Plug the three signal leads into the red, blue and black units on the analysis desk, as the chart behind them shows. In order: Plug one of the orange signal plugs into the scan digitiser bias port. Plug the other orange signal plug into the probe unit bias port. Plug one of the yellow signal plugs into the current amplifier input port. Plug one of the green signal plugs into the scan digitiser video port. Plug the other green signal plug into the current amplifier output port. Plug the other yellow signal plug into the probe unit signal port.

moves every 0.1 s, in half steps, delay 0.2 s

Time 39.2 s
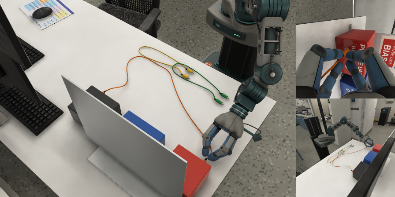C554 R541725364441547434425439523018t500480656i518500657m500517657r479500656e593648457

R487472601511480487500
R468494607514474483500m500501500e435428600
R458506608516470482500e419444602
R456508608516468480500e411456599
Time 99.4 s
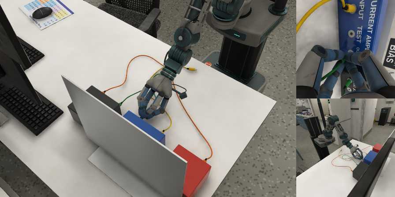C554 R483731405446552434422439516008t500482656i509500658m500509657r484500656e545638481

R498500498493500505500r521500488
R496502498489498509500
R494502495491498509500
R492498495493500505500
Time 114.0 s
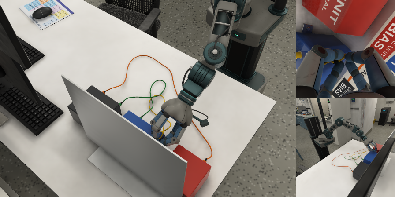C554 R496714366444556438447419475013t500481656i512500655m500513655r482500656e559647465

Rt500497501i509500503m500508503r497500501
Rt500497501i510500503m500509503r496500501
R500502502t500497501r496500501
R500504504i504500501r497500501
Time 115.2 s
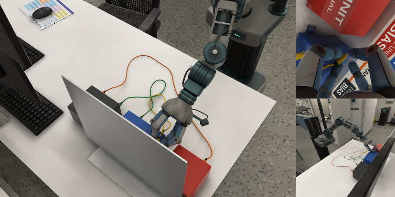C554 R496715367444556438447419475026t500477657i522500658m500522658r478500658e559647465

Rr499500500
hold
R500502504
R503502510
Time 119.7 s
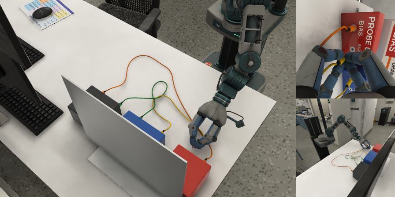C554 R529731372446553434422440516007t500482657i510500657m500508656r484500655e578644462

R494498497t500515492i478500486m500480487r517499491
Rr517499491
Rr517499491
Rr517499490
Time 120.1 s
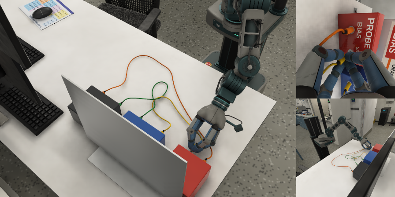C554 R527731370446552434422439517007t500481657i510500657m500508656r484500655e578647460

R496500496500502500500r517499490
R491500489500506498500r517499490
R489500487500508498500r517499490
R489500489500506498500r517499491
R491500491r518500490
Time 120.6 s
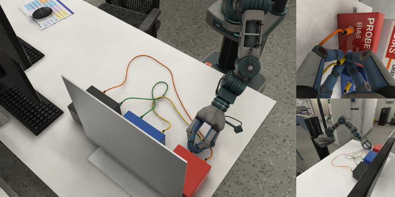C554 R526731369445552435422440518007t500481657i510500657m500508656r484500655e578648459

R491498491500502500500
R491498491
R493500491
R491500491
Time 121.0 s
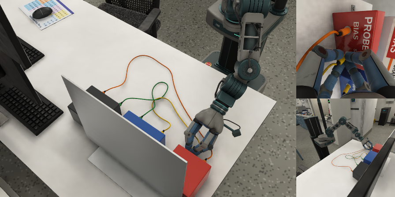C554 R524731366443553437422440520007t500481657i510500657m500508656r484500655e577650457

R491500489t500517491i475500483m500477484r520500488
R489500487t500519490i473500481m500474482r523500486
R488500485t500521488i470500478m500472479r526500483
R486502482m500471478
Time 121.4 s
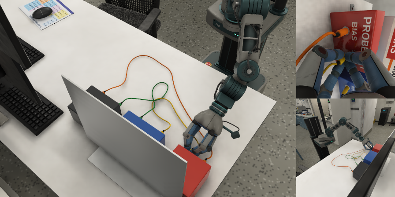C554 R523731365443553437422440520007t500482657i510500657m500508656r484500655e577651457

R484502480
hold
hold
R488502485
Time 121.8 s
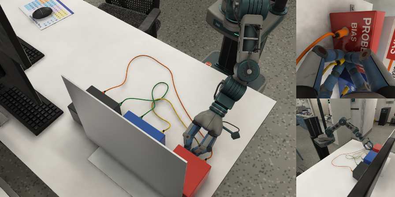C554 R523731365443553438422440520007t500482657i509500656m500508656r484500655e577652457

R491500491
R493500493
hold
hold
R496500496t500514493i480500487m500480487r518500490
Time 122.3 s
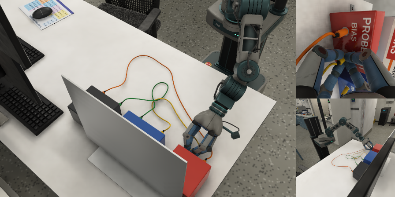C554 R523731365443553437422440520007t500482657i509500656m500508656r484500655e577651457

R500500500t500503498i495500497m500495497r504500498
R502500500t500498500i501500500m500502500r498500500
R502500500t500497500i503500500m500504500r497500500
R504500502507496495500t500497500i503500500r497500500
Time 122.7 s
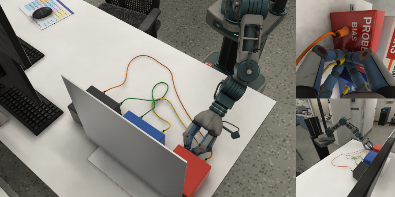C554 R523731365443553437422440520009t500481657i510500657m500509657r483500655e577651457

R506500505511492491500
R503500508511492491500
R503502506509494491500t500502500
R502500502507496495500i507500500m500508500r500500501
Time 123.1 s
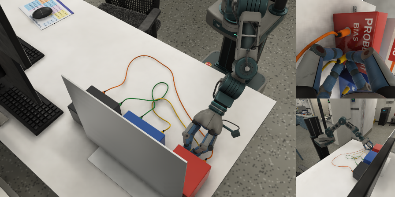C554 R524731366448559438419443514016t500477657i514500657m500512657r480500655e575648459

R500500502r501500501
hold
hold
hold
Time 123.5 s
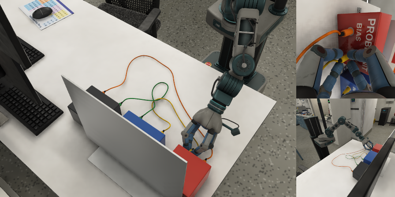C554 R525731366450562439418444511020t500479657i519500657m500518657r480500656e574648460

Rt500505500i497500501m500497501r498500501
hold
R500500500t500499500i496500501
Ri495500500m500495500
R500500500t500497500i495500500m500495500
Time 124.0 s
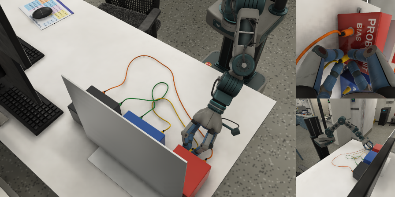C554 R525731366450562439418444511017t500482658i518500658m500518658r478500657e574648460

Ri494500500m500495500
Ri495500500m500495500
Ri494500500m500495500
Ri494500500m500499500
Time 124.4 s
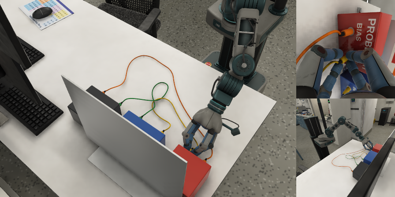C554 R525731366450562439418444511016t500479658i513500658m500514658r478500658e574648460

Rt500505498i493500496m500493496r507500497
Rt500506498i492500495m500491495r509500497
Ri492500494m500491495r509500496
Rt500505498i492500495m500492496r509500496
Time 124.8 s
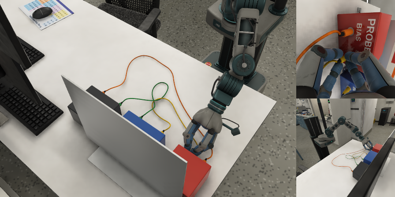C554 R525731366450562439418444511011t500481657i509500658m500511657r479500657e574648460

Ri491500495m500490495r510500496
Rt500506497i489500494m500489494r511500495
Ri488500493m500488493r512500494
R502502500t500507497i488500493m500487493r513500494
Rt500508496i486500492m500486492r515500493
Ri485500491m500485491
